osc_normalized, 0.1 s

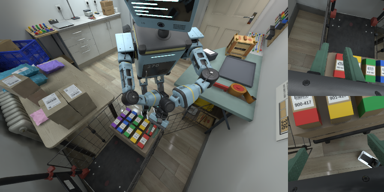R 333 -80 642, 23 -39 -89, -73 -67 11, 108. L 581 -179 863, 44 -51 -74, -75 -66 1, 28. Base. Camera 784 -258 1490, -63 12 -77, 20 98 -2

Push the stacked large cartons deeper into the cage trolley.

[0.000, 0.000, 0.000, 0.000, 0.000, 0.000, -0.96, 0.000, 0.000, 0.000, 0.000, 0.000, 0.000, 0.50, 0.011, 0.003, 0.020]
